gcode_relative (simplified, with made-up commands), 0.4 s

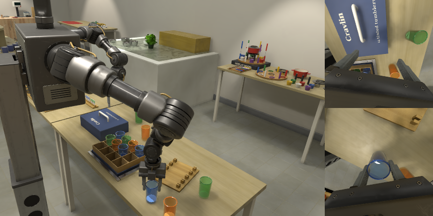R 336 -361 875, 0 0 -100, 82 -57 0, 55. L 459 282 995, 0 0 -100, 98 -18 0, 110. Base. Camera -117 -1110 1654, 50 76 -41, 85 -53 4

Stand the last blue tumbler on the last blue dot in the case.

T1 G91 G1 X-8.6 Y54.3 Z40.1 A0.0 B0.0 C0.0 S44.9
